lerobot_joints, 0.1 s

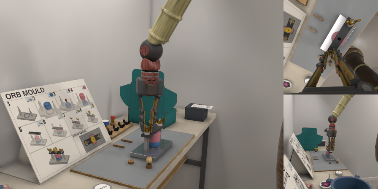R joints -19 38 33 77 0 31 -136, 622 201 948, 1 0 -100, -43 -90 -1, 21. Torso joints 417. Camera -197 811 1259, 80 -57 -19, -57 -82 4
{"j1.pos": -18.8, "j2.pos": 37.8, "j3.pos": 33.4, "j4.pos": 76.9, "j5.pos": -0.2, "j6.pos": 30.9, "j7.pos": -135.8, "grip.pos": 16, "t1.pos": 417.4}

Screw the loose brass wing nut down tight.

{"j1.pos": -18.9, "j2.pos": 38.0, "j3.pos": 33.4, "j4.pos": 76.5, "j5.pos": -0.8, "j6.pos": 31.4, "j7.pos": -107.3, "grip.pos": 16, "t1.pos": 417.3}
